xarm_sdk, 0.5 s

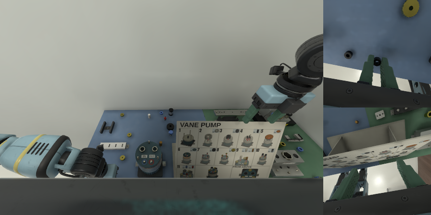R 333 -325 320, -1 0 -100, 1 -100 0, 76. L 222 230 34, 0 0 -100, 3 -100 0, 14. Base. Head 0 46. Camera 94 0 622, 70 0 -72, 0 -100 0
right.set_servo_cartesian([333.2, -324.8, 319.7, -179.7, 0.3, 0.3])
right.set_gripper_position(587)
left.set_servo_cartesian([222.1, 229.9, 33.6, 179.8, 0.0, 1.7])
left.set_gripper_position(111)
base.move(0.0, 0.0, 0.0)
head.move(0.0, 45.9)

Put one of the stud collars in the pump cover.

right.set_servo_cartesian([333.0, -325.0, 319.8, -179.7, 0.3, 0.3])
left.set_servo_cartesian([254.7, 182.6, 129.6, 179.9, 0.2, 1.7])
left.set_gripper_position(0)
base.move(-0.1, -0.2, 0.0)
